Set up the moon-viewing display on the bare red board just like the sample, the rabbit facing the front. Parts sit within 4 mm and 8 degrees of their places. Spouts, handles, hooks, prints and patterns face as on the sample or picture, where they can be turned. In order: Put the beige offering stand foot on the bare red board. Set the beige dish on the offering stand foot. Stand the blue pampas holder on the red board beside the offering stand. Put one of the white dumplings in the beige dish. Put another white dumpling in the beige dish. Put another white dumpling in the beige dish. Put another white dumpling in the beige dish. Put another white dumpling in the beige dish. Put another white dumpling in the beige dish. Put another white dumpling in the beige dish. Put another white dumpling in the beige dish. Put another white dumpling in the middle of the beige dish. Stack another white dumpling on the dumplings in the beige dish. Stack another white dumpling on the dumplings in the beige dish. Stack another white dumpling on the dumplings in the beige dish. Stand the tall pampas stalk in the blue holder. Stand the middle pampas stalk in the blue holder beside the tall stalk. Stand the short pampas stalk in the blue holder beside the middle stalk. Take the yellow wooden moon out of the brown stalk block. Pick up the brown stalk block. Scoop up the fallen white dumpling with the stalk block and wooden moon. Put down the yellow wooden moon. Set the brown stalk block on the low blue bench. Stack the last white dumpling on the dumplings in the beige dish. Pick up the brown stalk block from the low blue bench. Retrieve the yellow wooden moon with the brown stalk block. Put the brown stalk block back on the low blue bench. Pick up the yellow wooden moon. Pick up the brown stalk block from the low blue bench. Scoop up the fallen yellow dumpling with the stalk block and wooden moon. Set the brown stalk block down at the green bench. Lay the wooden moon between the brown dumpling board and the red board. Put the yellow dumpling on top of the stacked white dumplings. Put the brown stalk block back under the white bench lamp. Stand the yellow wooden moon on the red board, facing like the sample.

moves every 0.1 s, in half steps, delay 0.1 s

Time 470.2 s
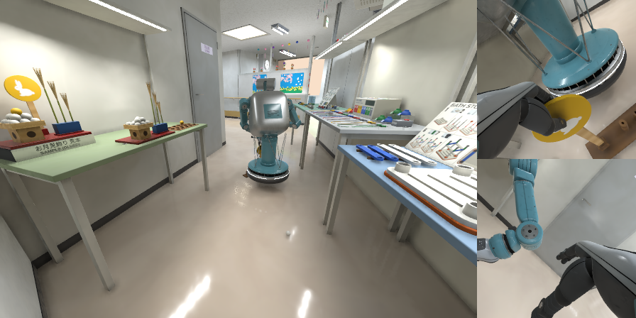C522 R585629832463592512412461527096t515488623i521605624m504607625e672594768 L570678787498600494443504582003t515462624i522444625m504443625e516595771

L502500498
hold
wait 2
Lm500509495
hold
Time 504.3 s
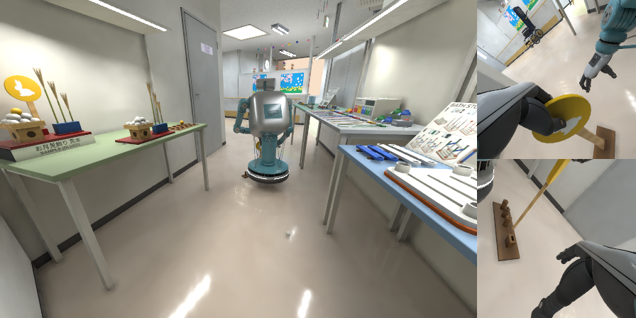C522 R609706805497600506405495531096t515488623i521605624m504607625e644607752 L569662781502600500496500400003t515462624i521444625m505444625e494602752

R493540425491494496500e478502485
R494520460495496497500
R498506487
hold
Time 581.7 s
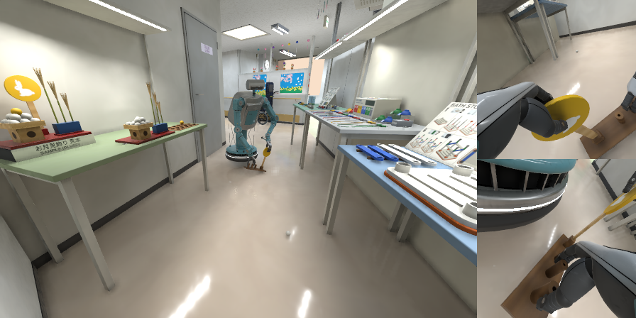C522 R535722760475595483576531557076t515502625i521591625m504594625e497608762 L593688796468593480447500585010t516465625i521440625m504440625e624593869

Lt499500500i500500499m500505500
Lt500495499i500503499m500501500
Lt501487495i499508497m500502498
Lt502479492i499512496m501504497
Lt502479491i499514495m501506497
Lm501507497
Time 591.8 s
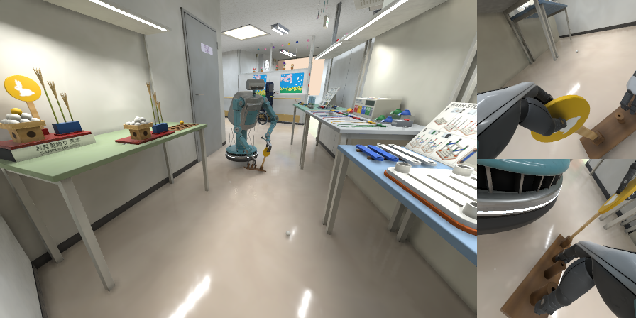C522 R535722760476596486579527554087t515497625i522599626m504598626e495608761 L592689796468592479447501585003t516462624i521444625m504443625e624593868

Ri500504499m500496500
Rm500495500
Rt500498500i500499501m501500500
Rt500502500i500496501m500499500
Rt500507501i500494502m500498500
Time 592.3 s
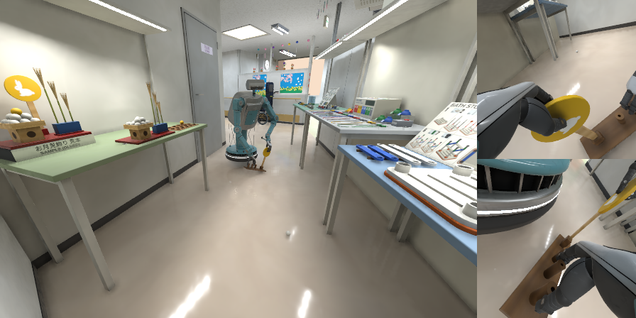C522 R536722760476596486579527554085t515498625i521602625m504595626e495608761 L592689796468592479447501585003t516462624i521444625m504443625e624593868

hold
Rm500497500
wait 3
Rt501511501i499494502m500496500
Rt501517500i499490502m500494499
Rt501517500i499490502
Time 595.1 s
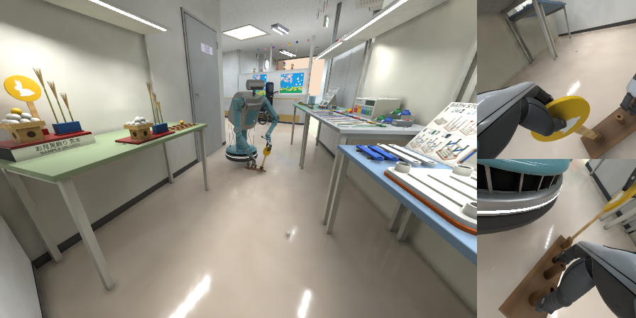C522 R536722760476596486579527555080t515500625i522596627m504592626e495608761 L593685795469593482448499585003t515462624i521444625m504443625e627591867

Rt502519501i497495501 L502492500
L504486501
L504484503
L504482503
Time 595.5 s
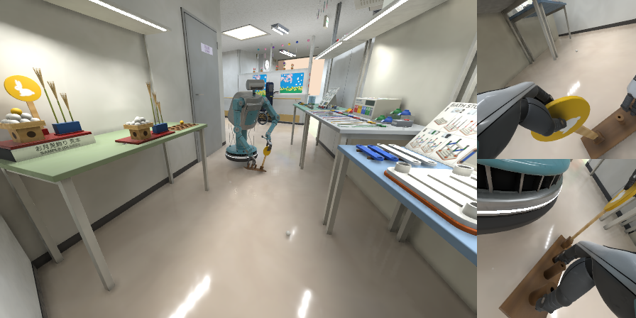C522 R536722760476596486579527555079t515501625i521597627m504593626e495608761 L593684795469593482447499585003t515462624i521444625m504443625e628590867

L505482503
L508482502
L508480502
L507478504
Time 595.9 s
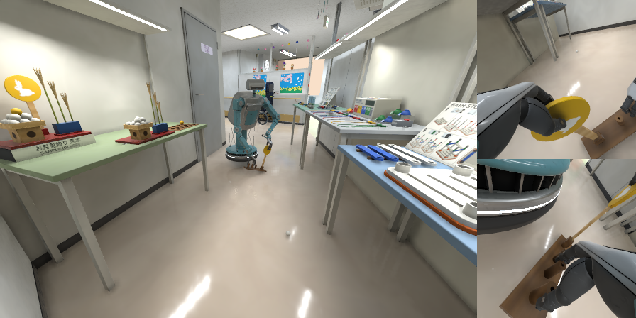C522 R536722760477596486579527555079t515502625i521598627m503594626e495608761 L594680795469593482448499585003t515462624i521444625m504443625e630588869

Rt500516500i499493501m502493500 L507474504
L507472504e517480506
L507472504e517480506
L505476505e513484507
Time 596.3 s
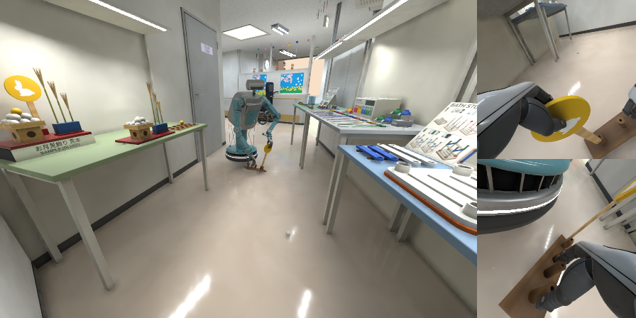C522 R535722760476596486579527554078t516502625i521596627m504594626e495608761 L596675796469593482448499585003t515462624i521444625m504443625e633585870

L504488503e507492505
L502496500e502498500
hold
hold
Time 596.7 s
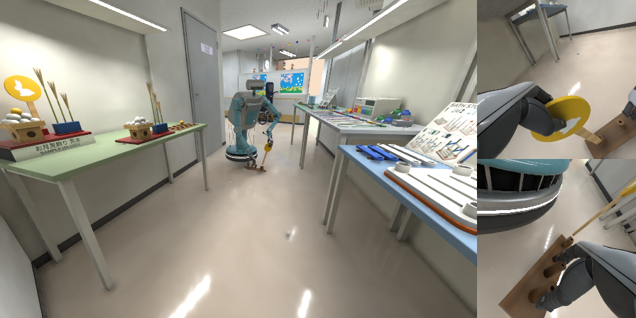C522 R536722760476596486579527554078t516503625i521596627m504594626e495608761 L597672797469593482447499585003t515462624i521444625m504443625e635583871

R500496500t498515500m501491500
R500494500
R500490500
R500490500
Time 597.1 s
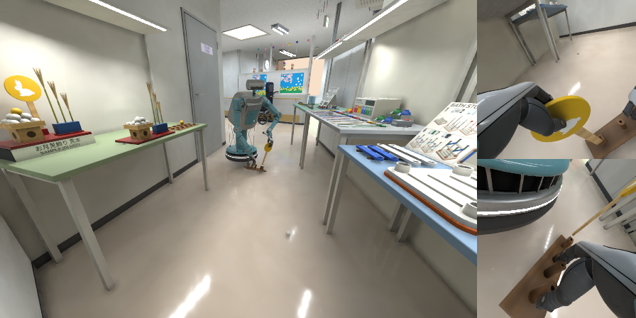C522 R535721760476596486579527554078t515503625i521596627m504595626e494608761 L597672797469593482448499585003t515462624i521444625m504443625e635583871

R500490500
R500492500
R500492500 Lt503480493
hold
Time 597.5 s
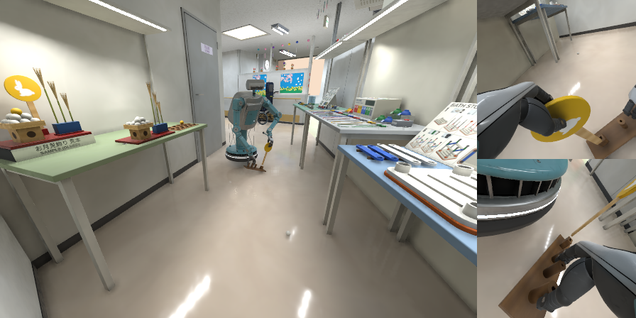C522 R535720760476596486579528554078t515503625i521596627m504595626e492607762 L597672797469593482448499585003t515462624i521444625m504443625e635583871

hold
hold
R502498500503500496500 L513498505
L530496512
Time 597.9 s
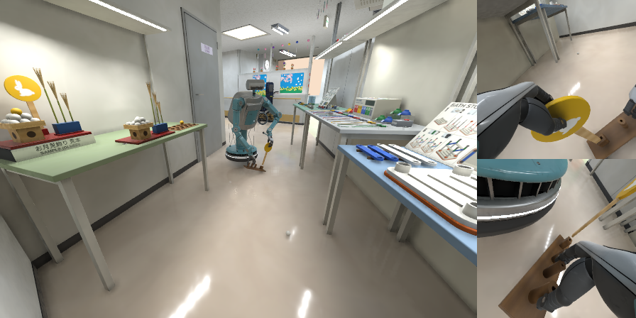C522 R535719760476596486579528554078t514503625i521596627m504595626e491607762 L597672797469593482448499585003t515462624i521444625m504443625e635583871

R500498500500500498500 L547496520500498500500
L553498523502496502500
L547502522503488505500
R502498500 L536506515506480509500e507490507
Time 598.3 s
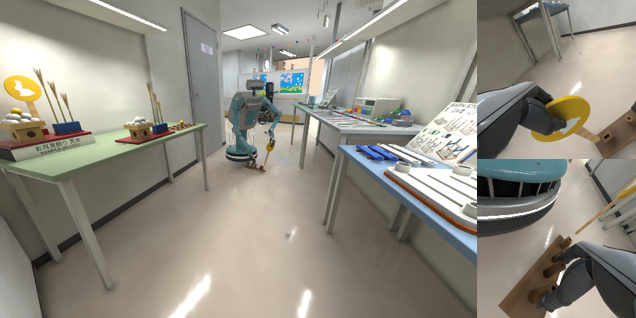C522 R535719760477596486579527554078t514503625i521596627m504595626e491607762 L605671800468593482446498584003t515462624i521444625m504443625e637579876

R502492500 L524514513510472512500e505496497
R500484500 L518516512511468515500
R498472500 L510516510511466515500
R494466501500504500500 L506518509513466515500
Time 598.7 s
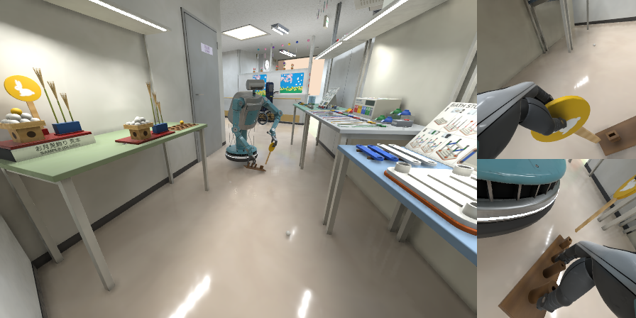C522 R536718760477596486579527554078t514503625i521596627m504595626e489607762 L611674803464591481432488573003t515462625i521444625m504443625e638578876

R486466499500510502500 L505518507513466515500
R478472500499514504500 L503518505511466515500
R473478501501516506500 L501516504509470514500
R471482502500518508500 L501514506510472512500e498506489
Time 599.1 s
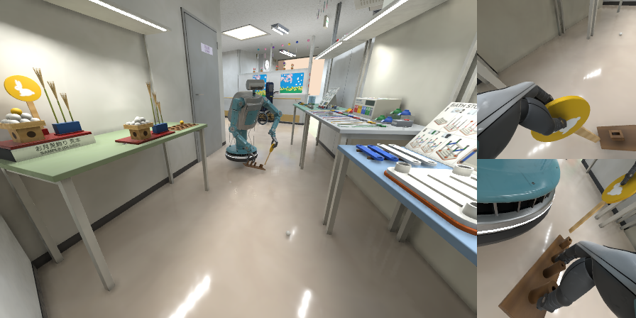C522 R533711760474596487582529549078t514503625i521596627m504595626e480606764 L612678805459589479419474552003t515462625i521444625m504443625e637580875

R469482500498518508500 L501512504510474512500e498506487
R469482500499518506500 L501514504508474512500e498508489
R471482500499518506500 L501514506508474512500e496508491
R471482500498518508500 L501514506510474510500
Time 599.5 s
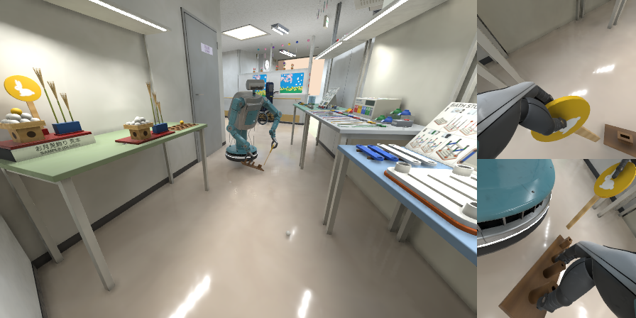C522 R526708760466594490586535538078t514503625i521596627m504595626e474605768 L612680806455586476413463533003t515462625i521444625m504443625e636581873

R471482500498516508500 L501512504510474512500
R471484500499516506500 L501514504510474512500
R469482500499518506500 L501514504508474512500
R469482500499518506500 L499514504508474512500
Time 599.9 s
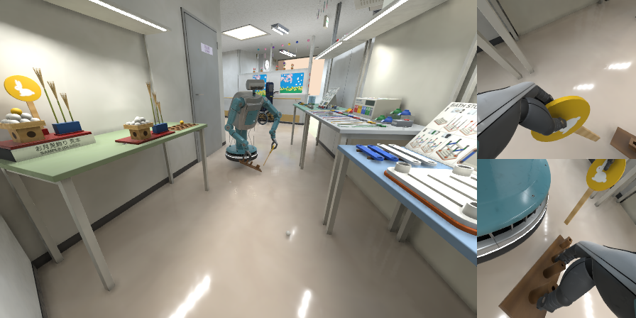C522 R519704760460591494588540527078t514503625i521596627m504595626e469603772 L612683807452584473412454513003t515462625i521444625m504443625e635583871

R469482500498518508500 L501514504510474512500
R472482498498518508500 L501512504510474512500
R471482500498518508500 L501514506510474512500
R471482500499518506500t500515500i500496501 L499514506508476510500
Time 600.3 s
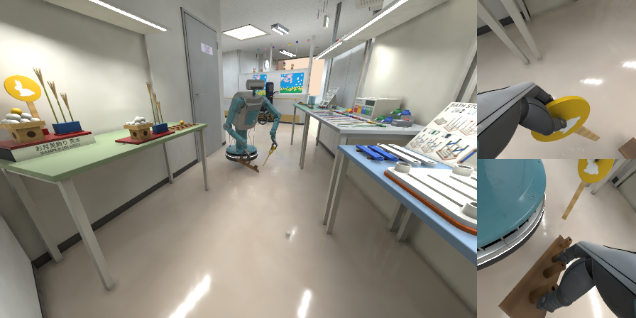C522 R513700760454589499588546514078t514503625i521596627m504595626e464600776 L612686808451581469416446493003t515462625i521444625m504443625e634585870

R469484500499518506500 L501514504508474510500e498504487
R469482500498518508500 L501512504510474512500
R469482500498516508500 L501512504510474512500
R471482500498516508500 L499514504510474512500
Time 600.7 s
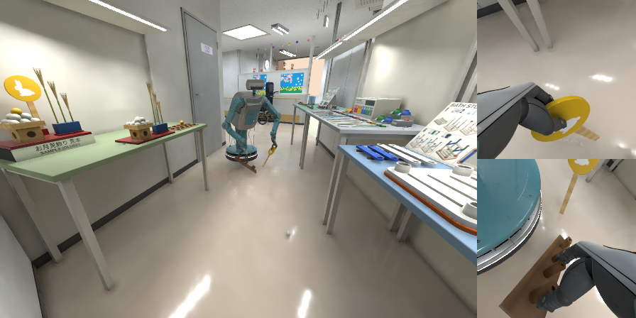C522 R506697760449586504586551502078t514503625i522597627m504595626e460598780 L612689809450579465424441474003t515462625i521444625m504443625e633586868

R470482498498518508500 L499514506508474512500
R472482498499518506500 L501514504508474512500
R469484500498518508500 L501512504510474512500
R469484500496518507500 L499512504510474512500
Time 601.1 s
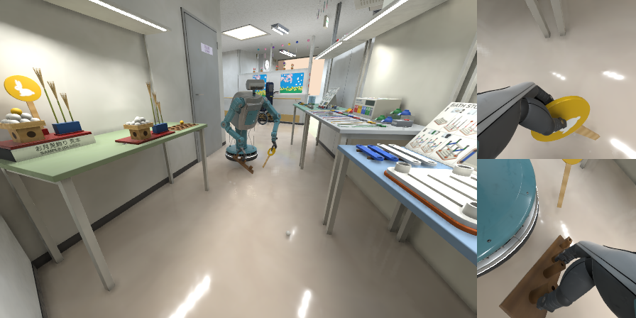C522 R499693760445583510582556490078t514503625i522597627m504595626e457596783 L612692809451577460436437456003t515462625i521444625m504443625e632587866

R469482500496518507500 L499514504508476512500
R470482498498516508500 L501514506508476512500
R472484498499516506500 L501510504506480509500
R474484499499516506500 L500506502505486505500
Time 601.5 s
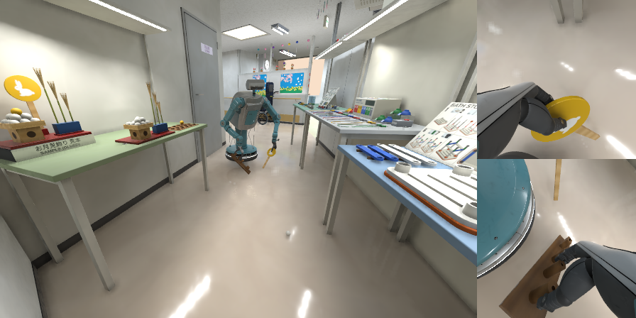C522 R493690760442580516577560479078t514504625i522597627m504595626e454593787 L612695810451575456452435442003t515462625i521444625m504443625e630589865

R482488500497512504500
R488492500497506504500
L502500500500500500500
hold
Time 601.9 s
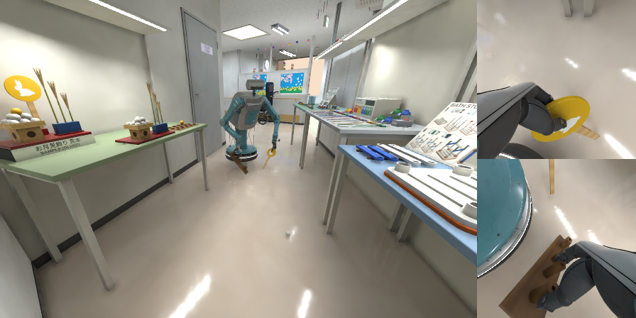C522 R488687760441578520573563472078t514504625i522597627m504595626e453591789 L612696810452575455457435437003t515462625i521444625m504443625e629590864

R500498500500500500500
hold
Rt501514500i498494501
Lt504479492i500512495e493506507
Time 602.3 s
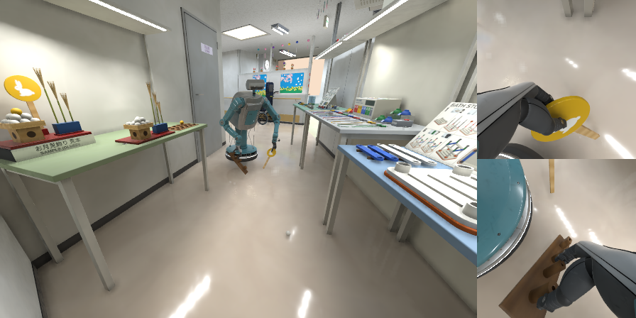C522 R488687760440577521572563472078t514504625i522597627m504595626e453591789 L612696810452575455457435437003t515462625i521444625m504443625e629590864

Le480514518
Le469522524
L498500500e464522525
Le461522523
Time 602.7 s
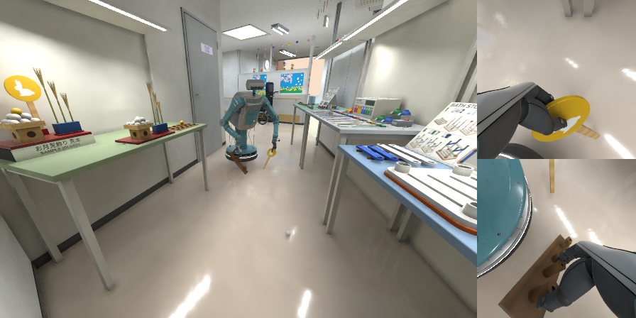C522 R488687760440577521572563472078t515503625i521597627m504595626e453591789 L612696810452575455457435437003t516462625i522444625m504443625e626592867

Le459522520
L500500500e458522518
Le456522516
Le453520511
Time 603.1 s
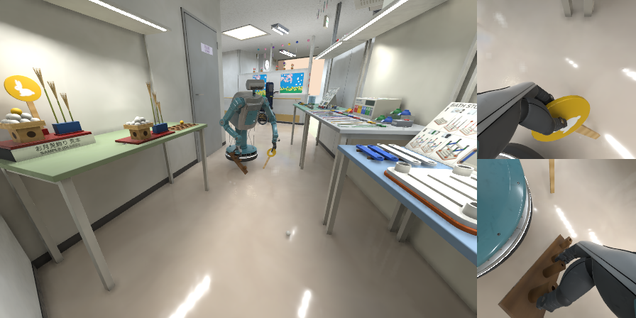C522 R488687760440577521572563472078t515503625i521597627m504595626e453591789 L612696811452575455457435437003t516462625i522444625m504443625e617597872

Le451520509
L500500500e450520504
R502500500 L500500500e459516502
Le478508500
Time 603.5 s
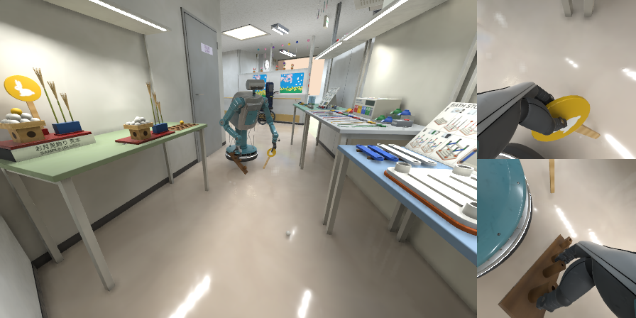C522 R488687760440577521572563472078t515503625i521597627m504595626e453591789 L612696811452575455457435437003t516462625i522444625m504443625e607601873

hold
Rt499515500i499495501
hold
hold
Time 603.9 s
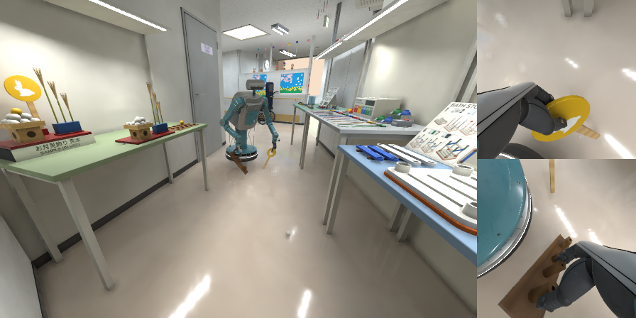C522 R488687760440577521572563472078t515503625i521597627m504595626e453591789 L612696811452575455457435437003t516462625i522444625m504443625e604602873

B501499500
B502496501
B504492503
B506488505
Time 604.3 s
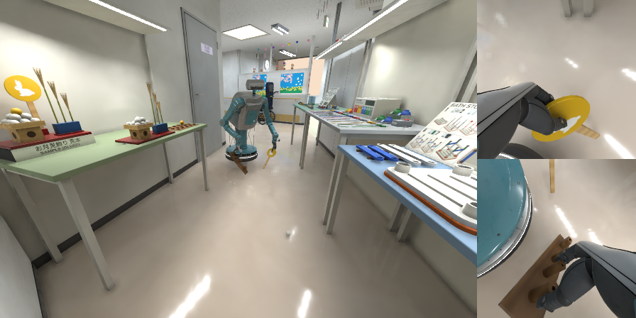C522 R488687760440577520572563472078t515504625i521597627m504595626e453591788 L612696810452575455457435437003t516462625i522444625m504443625e604602873

B508484506
B511480507
B513477508
B514473509
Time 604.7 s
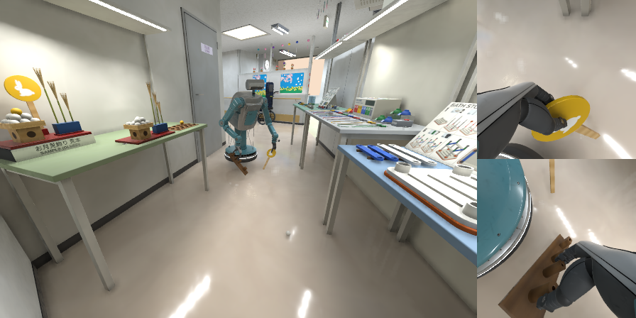C522 R487687752440577519573563473078t515504625i521597627m504595626e452591780 L610696804453575454458435436003t516462625i522444625m504443625e602602867

B516470511
B518466512
B520463513
B522460514
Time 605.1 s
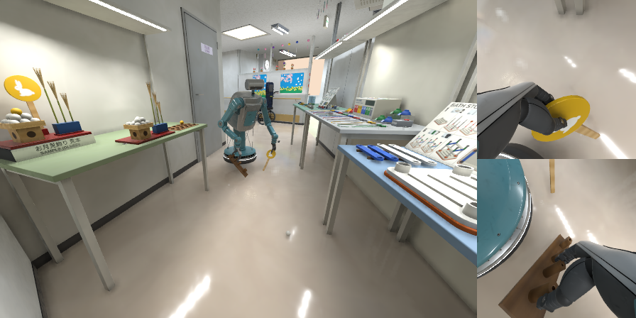C522 R486687737439577517573563475078t515504625i521597627m504595626e450591764 L608696794455575452460435435003t516462625i522444625m504443625e597602856

B524457515
B525454517
B526451518
B528449518
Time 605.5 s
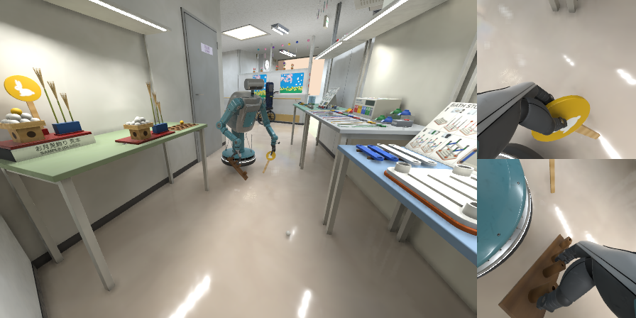C522 R486687716438577515574563479078t515504625i521597627m504595626e448591741 L604696778457575450463435433003t516462625i522444625m504443625e590602839

B529447519
B531444520
B532442521
B533441521
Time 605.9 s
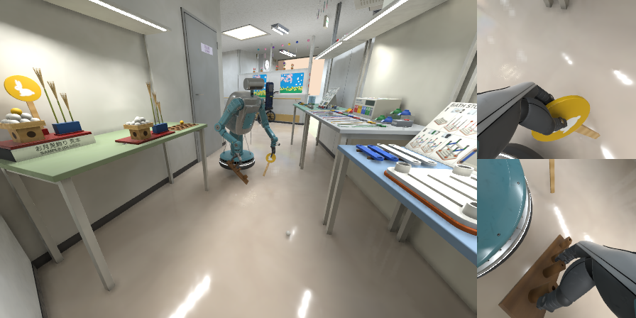C522 R486687689438577511576563483078t515504625i521597627m504595626e447591712 L601696758460575448467435431003t516462625i522444625m504443625e583602819

B533440521
B534438522
B535437523
B535436523
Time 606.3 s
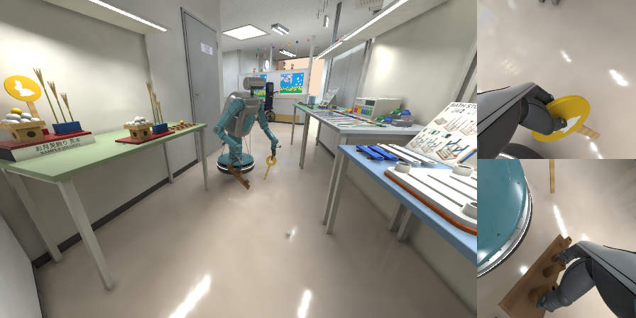C522 R489687658437577507577563488078t515504625i521597627m504595626e448591679 L599696735464575445472435429003t516462625i522444625m504443625e577602794

B535435523
B536435523
B536435523
B536435523
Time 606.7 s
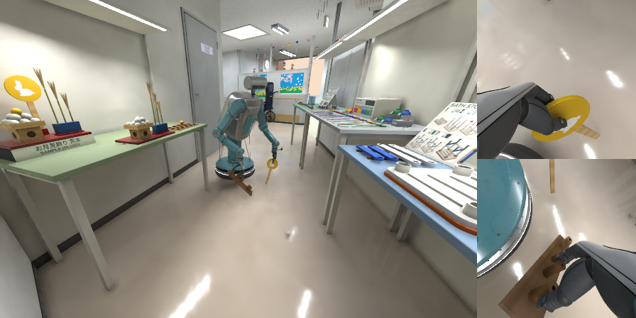C522 R494687626437577502577563494078t515504625i521597627m504595626e452591643 L598696710468575443477435427003t516462625i522444625m504443625e572602768

B536435523
B535436523
B535437523
B534438523
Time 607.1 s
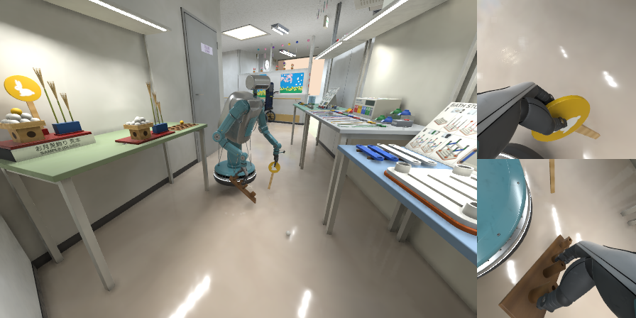C522 R501687594437577498577563499078t515504625i521597627m504595626e458591608 L599696685472575441482435426003t516462625i522444625m504443625e569602741

B534439522
B533440521
B532442520
B530444520
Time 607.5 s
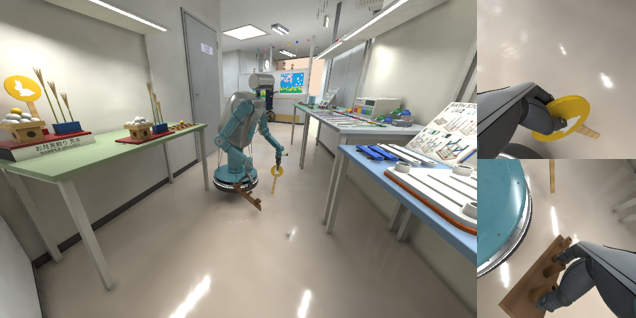C522 R510687564437577494577563505078t515504625i521597627m504595626e466591576 L602696662476575439488435425003t516462625i522444625m504443625e568602716

B529446520
B528448519
B527451517
B526454516
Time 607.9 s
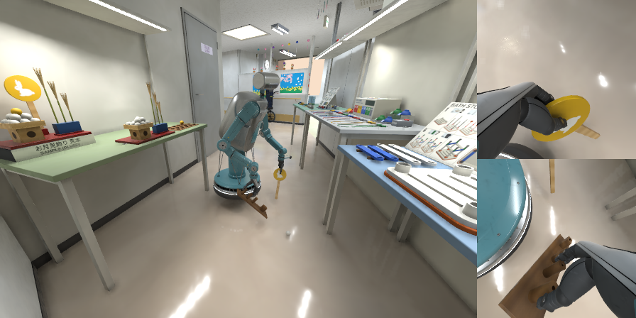C522 R520687538437577490577563509078t515504625i521597627m504595626e475591547 L605696641480575438492435424003t516462625i522444625m504443625e569602693

B524456516
B522459515
B520462514
B519466512
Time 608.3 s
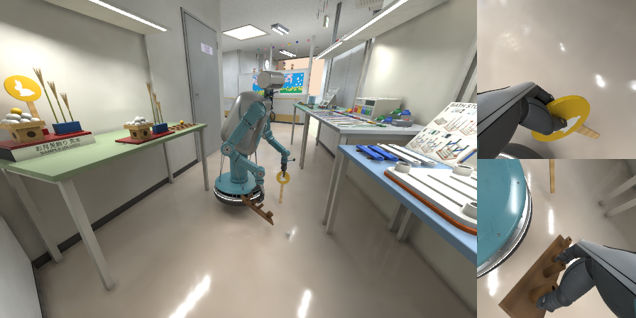C522 R529687518438577487576563513078t515504625i521597627m504595626e484591524 L609696625483575437496435424003t516462625i522444625m504443625e570602675

B517469511
B515472510
B513476509
B511480507
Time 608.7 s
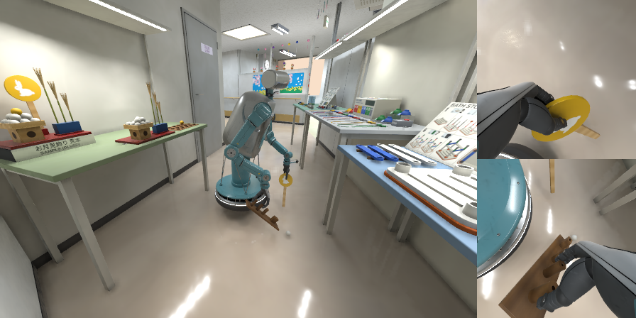C522 R536687504439577485576563516078t515504625i521597627m504595626e491591508 L613696613485575436498435424003t516462625i522444625m504443625e572602662

B509483506
B506487504
B504491503
B503495502
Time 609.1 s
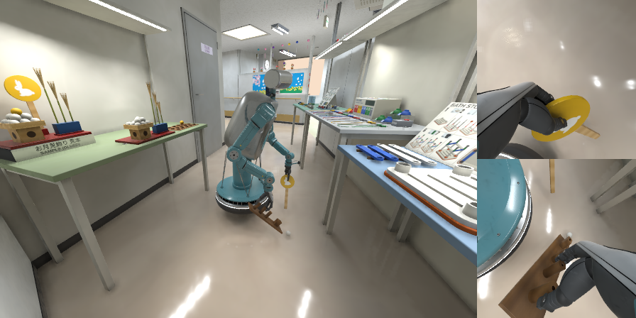C522 R540687496439577483575563517078t515504625i521597627m504595626e495591500 L614696607486575436500435424003t516462625i522444625m504443625e573602655

hold
hold
hold
R508508502
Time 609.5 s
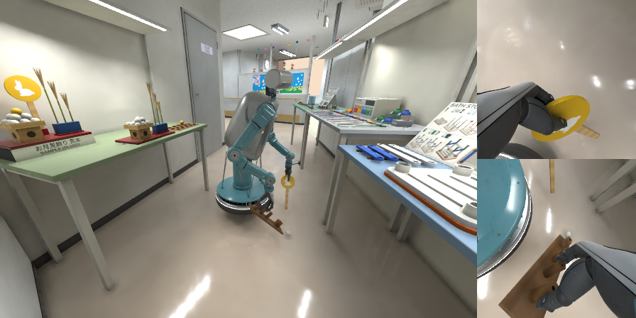C522 R541687495439577483575563517078t515504625i521597627m504595626e496591499 L615696606486575436500435424003t516462625i522444625m504443625e573602654

R516520503500502498500
R522528504500504498500
R522530504502506500500e530520492
R524532505502506500500e535520480
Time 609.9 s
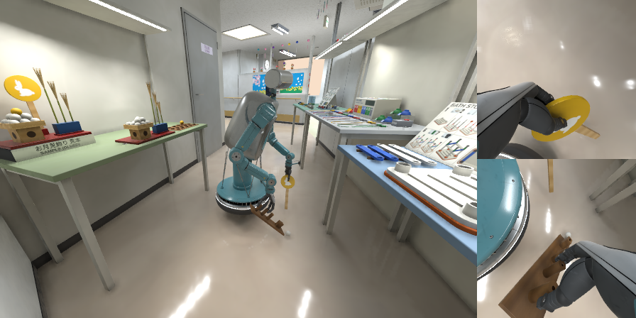C522 R544691495439578484576563516078t515504625i521597627m504595626e499594499 L615696606486575436500435424003t516462625i522444625m504443625e573602654

R524530501
R526524503500504498500
R528518504
R526508503
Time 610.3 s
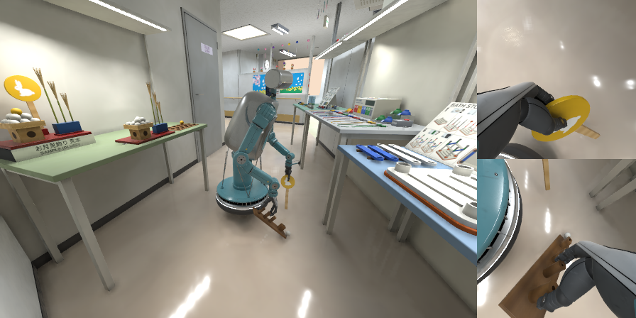C522 R549697496438577487576563514078t515504625i521597627m504595626e506598497 L615696606486575436500435424003t516462625i522444625m504443625e573602654

R522500502
R520498504
R520500502
R522498502
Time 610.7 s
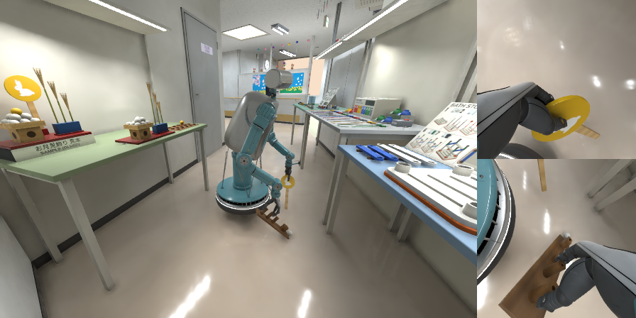C522 R553699497438578487576563514078t515504625i521597627m504595626e510600498 L615696606486575436500435424003t516462625i522444625m504443625e573602654

R522498502
R522498502
R522498502e517504487
R520498502e516504481
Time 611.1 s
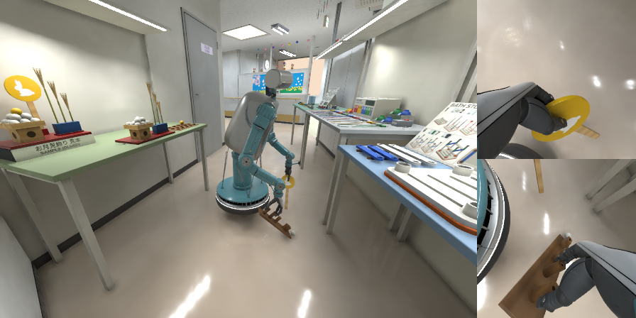C522 R558699497438578487576563514078t515504625i521597627m504595626e513602498 L615696606486575436500435424003t516462625i522444625m504443625e573602654

R520500500e518504483
R520500502
R522498502
R522498504
